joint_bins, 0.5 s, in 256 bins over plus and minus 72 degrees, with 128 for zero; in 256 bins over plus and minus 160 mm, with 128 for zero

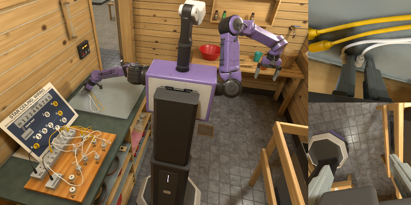R joints 156 -15 -54 116 52 -77 -43, 349 -472 361, 0 0 -100, 0 -100 0, 94. L joints 65 20 -69 54 -123 40 -137, 325 806 27, -24 64 -73, -94 -35 1, 17. Torso joints 837. Base. Camera -877 -84 1023, 76 19 -62, 24 -97 1

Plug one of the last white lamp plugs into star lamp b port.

128 128 128 128 128 128 128 255 127 128 128 127 128 128 129 1 128 128 128 128
